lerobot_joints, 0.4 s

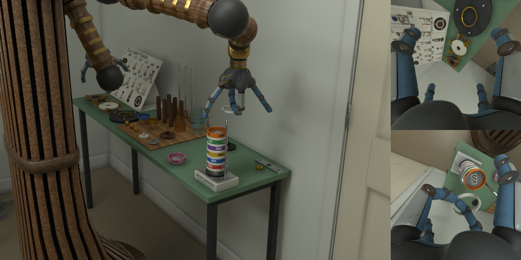R joints 74 84 -115 124 72 -69 -16, 513 -352 304, 3 6 -100, 36 93 7, 0, tips 0 -9 162, 116 0 177, 0 10 161, -130 0 171. L joints -63 31 132 132 -5 -79 -10, 395 581 246, 39 42 -82, -23 -82 -53, 195, tips 0 110 179, 110 0 179, 0 -110 179, -110 0 179. Torso joints 534. Base. Camera -574 -1757 951, 50 78 -37, 84 -54 0
{"right_j1.pos": 74.4, "right_j2.pos": 84.5, "right_j3.pos": -114.6, "right_j4.pos": 123.5, "right_j5.pos": 72.0, "right_j6.pos": -69.1, "right_j7.pos": -15.8, "right_grip.pos": 0, "right_thumb_x.pos": 0.0, "right_thumb_y.pos": -9.1, "right_thumb_z.pos": 161.6, "right_index_x.pos": 115.7, "right_index_y.pos": -0.2, "right_index_z.pos": 177.3, "right_middle_x.pos": 0.2, "right_middle_y.pos": 9.9, "right_middle_z.pos": 161.1, "right_ring_x.pos": -129.8, "right_ring_y.pos": -0.3, "right_ring_z.pos": 170.5, "left_j1.pos": -63.5, "left_j2.pos": 31.3, "left_j3.pos": 131.8, "left_j4.pos": 131.8, "left_j5.pos": -5.1, "left_j6.pos": -78.5, "left_j7.pos": -9.6, "left_grip.pos": 100, "left_thumb_x.pos": 0.0, "left_thumb_y.pos": 109.7, "left_thumb_z.pos": 178.8, "left_index_x.pos": 109.8, "left_index_y.pos": 0.0, "left_index_z.pos": 178.8, "left_middle_x.pos": 0.0, "left_middle_y.pos": -109.8, "left_middle_z.pos": 178.8, "left_ring_x.pos": -109.8, "left_ring_y.pos": 0.0, "left_ring_z.pos": 178.8, "t1.pos": 534.2, "forward.pos": 0.0, "left.pos": 0.0, "turn_left.pos": 0.0}

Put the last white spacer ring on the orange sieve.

{"right_j1.pos": 78.6, "right_j2.pos": 81.7, "right_j3.pos": -114.7, "right_j4.pos": 130.7, "right_j5.pos": 66.4, "right_j6.pos": -72.3, "right_j7.pos": 5.3, "right_grip.pos": 0, "right_thumb_x.pos": 0.0, "right_thumb_y.pos": -4.3, "right_thumb_z.pos": 157.7, "right_index_x.pos": 116.2, "right_index_y.pos": -0.2, "right_index_z.pos": 176.6, "right_middle_x.pos": 0.3, "right_middle_y.pos": 5.0, "right_middle_z.pos": 156.9, "right_ring_x.pos": -130.1, "right_ring_y.pos": 0.0, "right_ring_z.pos": 170.6, "left_j1.pos": -63.5, "left_j2.pos": 31.3, "left_j3.pos": 131.8, "left_j4.pos": 131.8, "left_j5.pos": -5.2, "left_j6.pos": -78.5, "left_j7.pos": -9.5, "left_grip.pos": 100, "left_thumb_x.pos": 0.0, "left_thumb_y.pos": 109.7, "left_thumb_z.pos": 178.8, "left_index_x.pos": 109.8, "left_index_y.pos": 0.0, "left_index_z.pos": 178.8, "left_middle_x.pos": 0.0, "left_middle_y.pos": -109.8, "left_middle_z.pos": 178.8, "left_ring_x.pos": -109.8, "left_ring_y.pos": 0.0, "left_ring_z.pos": 178.8, "t1.pos": 534.2, "forward.pos": 0.0, "left.pos": -0.1, "turn_left.pos": 0.0}
